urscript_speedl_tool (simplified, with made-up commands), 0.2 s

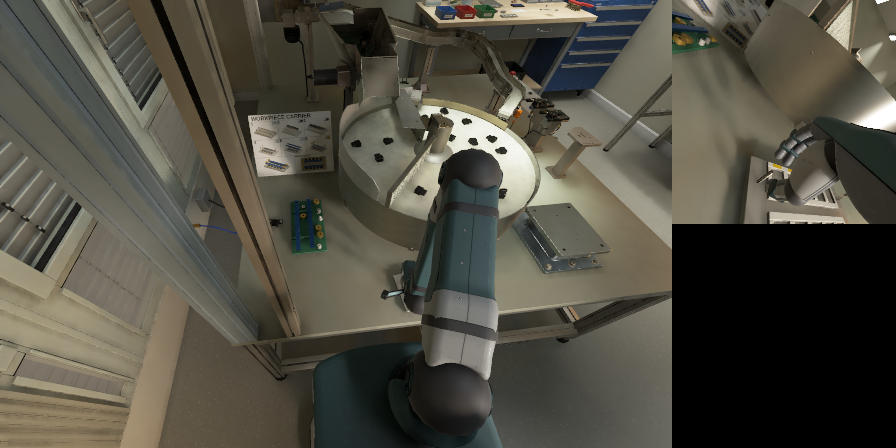R 237 854 433, 5 98 19, 23 -20 95, 30, tips 15 25 124, 23 69 125, 7 69 125. Base. Camera 919, 0 79 62, 100 0 0

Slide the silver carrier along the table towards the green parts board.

speedl(in_tool([0.002, -0.016, 0.083, 0.00, 0.00, 0.00]), a=5)
rq_move(176)
set_thumb([0.000, 0.000, 0.000])
set_index([0.000, 0.000, 0.000])
set_middle([0.000, 0.000, 0.000])
set_base([0.000, 0.000, 0.00])
